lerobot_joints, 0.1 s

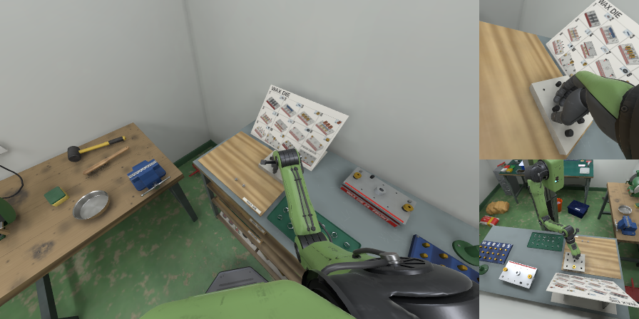R joints 15 11 100 -80 18, 560 -252 52, 0 0 -100, 95 -31 0, 21, tips 15 29 125, 24 65 125, 6 65 125, -10 40 66. Torso joints 775. Base. Camera 126 -12 675, 63 -10 -77, -15 -99 0
{"j1.pos": 15.3, "j2.pos": 11.4, "j3.pos": 99.7, "j4.pos": -79.8, "j5.pos": 18.4, "grip.pos": 22, "thumb_x.pos": 14.7, "thumb_y.pos": 28.8, "thumb_z.pos": 124.6, "index_x.pos": 23.8, "index_y.pos": 64.7, "index_z.pos": 125.4, "middle_x.pos": 6.5, "middle_y.pos": 64.8, "middle_z.pos": 125.1, "ring_x.pos": -9.9, "ring_y.pos": 40.3, "ring_z.pos": 65.6, "t1.pos": 774.6, "forward.pos": 0.0, "left.pos": 0.0, "turn_left.pos": 0.0}

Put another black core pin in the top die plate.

{"j1.pos": 15.1, "j2.pos": 11.4, "j3.pos": 99.4, "j4.pos": -79.3, "j5.pos": 18.4, "grip.pos": 22, "thumb_x.pos": 15.5, "thumb_y.pos": 29.4, "thumb_z.pos": 124.7, "index_x.pos": 23.8, "index_y.pos": 64.8, "index_z.pos": 125.3, "middle_x.pos": 6.4, "middle_y.pos": 64.8, "middle_z.pos": 125.1, "ring_x.pos": -10.0, "ring_y.pos": 40.4, "ring_z.pos": 65.3, "t1.pos": 774.6, "forward.pos": 0.0, "left.pos": 0.0, "turn_left.pos": 0.0}
